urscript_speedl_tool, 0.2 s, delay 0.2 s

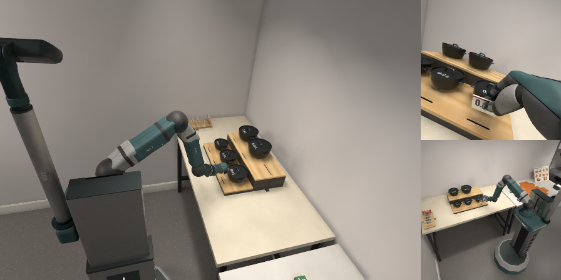R 147 1042 1172, 23 84 49, 91 -37 19, 0, tips 15 40 124, 21 53 126, 5 54 126. Base. Camera 1151, 4 57 82, 100 -7 0

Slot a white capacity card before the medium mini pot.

speedl(in_tool([0.000, 0.000, 0.000, 0.00, 0.00, 0.00]), a=5)
rq_move(255)
set_thumb([0.000, 0.000, 0.000])
set_index([0.000, 0.000, 0.000])
set_middle([0.000, 0.000, 0.000])
set_base([-0.057, 0.000, 0.00])
